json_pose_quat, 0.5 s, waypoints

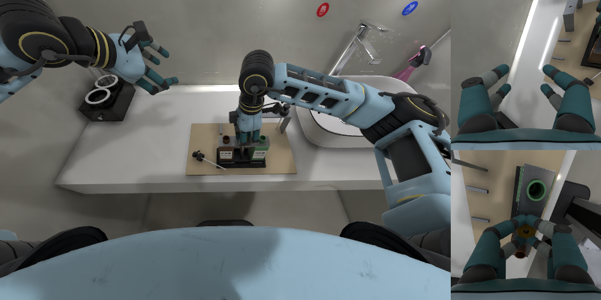R 403 -67 158, 0 0 -100, -98 -21 0, 0, tips 19 -5 129, 19 7 129, -19 7 129, -19 -6 130. L 502 154 327, 62 -44 -64, -78 -31 -54, 51, tips 19 34 131, 19 -34 131, -19 -34 131, -19 34 131. Camera 121 0 563, 50 -1 -87, -2 -100 0
{"right": {"position": [0.403, -0.067, 0.158], "rotation": [0.001, -0.777, 0.629, -0.001], "gripper": 0.000, "thumb": [0.019, -0.005, 0.129], "index": [0.019, 0.007, 0.129], "middle": [-0.019, 0.007, 0.129], "ring": [-0.019, -0.006, 0.130]}, "left": {"position": [0.502, 0.154, 0.327], "rotation": [0.036, -0.691, 0.587, -0.420], "gripper": 0.051, "thumb": [0.019, 0.034, 0.131], "index": [0.019, -0.034, 0.131], "middle": [-0.019, -0.034, 0.131], "ring": [-0.019, 0.034, 0.131]}}

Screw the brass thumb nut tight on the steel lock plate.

{"right": {"position": [0.402, -0.067, 0.158], "rotation": [-0.001, -0.277, 0.961, -0.003], "thumb": [0.019, 0.002, 0.126], "index": [0.019, -0.005, 0.123], "middle": [-0.019, -0.004, 0.123], "ring": [-0.019, 0.006, 0.123]}, "left": {"position": [0.501, 0.153, 0.327], "index": [0.019, -0.033, 0.131], "middle": [-0.019, -0.033, 0.131], "ring": [-0.019, 0.033, 0.131]}}
